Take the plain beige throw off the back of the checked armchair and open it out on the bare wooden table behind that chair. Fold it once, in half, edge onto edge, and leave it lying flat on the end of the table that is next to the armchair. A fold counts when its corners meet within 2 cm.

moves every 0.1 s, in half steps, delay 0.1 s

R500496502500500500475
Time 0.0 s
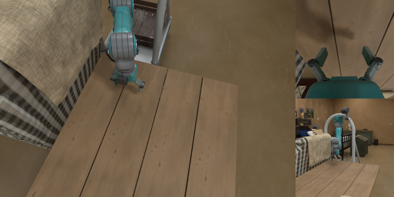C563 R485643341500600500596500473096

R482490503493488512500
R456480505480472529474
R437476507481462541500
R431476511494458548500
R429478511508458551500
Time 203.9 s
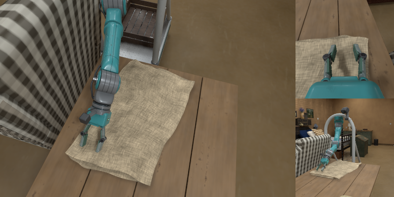C563 R455646283474555420405501532050

R521452566506506498509
R524462578506504498500
R528474586508504499500
R527486594508504497500
R531494601508504497504
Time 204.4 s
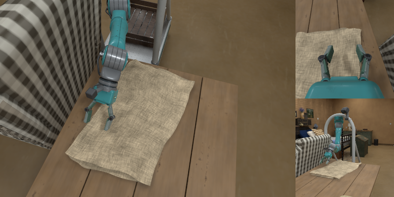C563 R461635301472560425406500535066

R530500605508504497500
R530500605508504497500
R530500605508504497500
R530500605508504497504
R530500605508504497500
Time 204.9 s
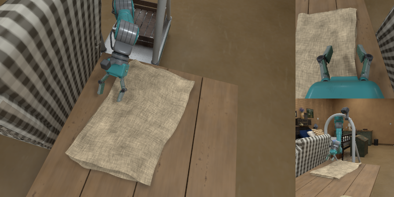C563 R469635329472566430407501538070

R530500605508504499500
R530500605510504497500
R530500605510504497504
R530500605510504497500
R530502605508504497500
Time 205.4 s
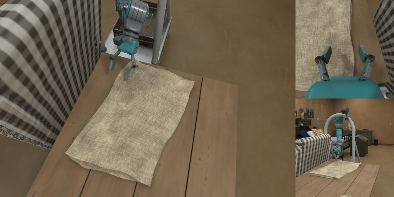C563 R478635357472572436408501540079

R530502605508504497500
R529500598508504497500
R518498561506502498500
R506500521
hold
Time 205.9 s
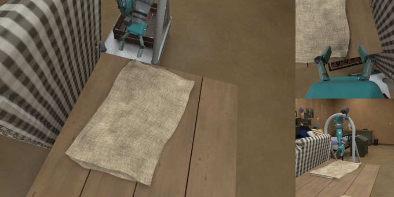C563 R485636382473576441409500542078

hold
hold
hold
R535498483497518480467
R571502463497534460500
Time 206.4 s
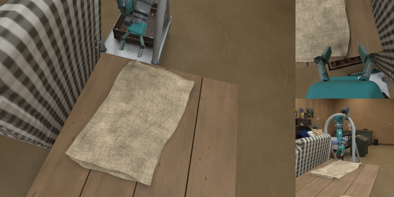C563 R486636381473577442410502544078

R583502456497540456500
R581502456499542456500
R581502458503542456500
R583502458505544458500
R581502458507546460500
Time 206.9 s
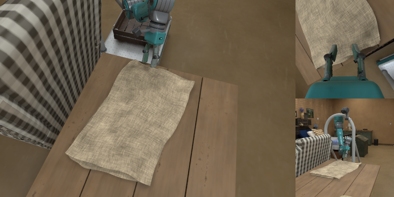C563 R509637369485585450442533575045

R581502458511548465500
R581502458512550467500
R581500458516550471500
R579500458522552476500
R577500460525552482500
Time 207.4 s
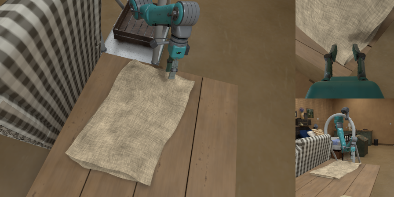C563 R529639358491593465489534593045

R565500467529546492500
R552500476530538502500
R542500481530532506500
R533504484528526506500
R521510492520518505500
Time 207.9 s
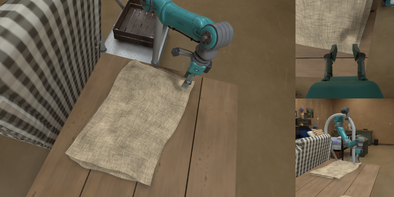C563 R547640348485599499533506594045

R508516499510508503500
R502522502
R498524502
R498524502
R498522502
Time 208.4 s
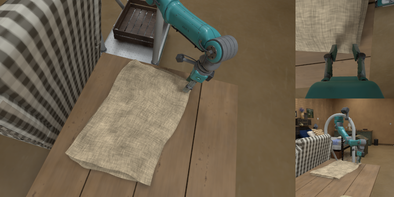C563 R549646347484598507538500592045

R498522502
R498522502
R498518504
R500508504
hold
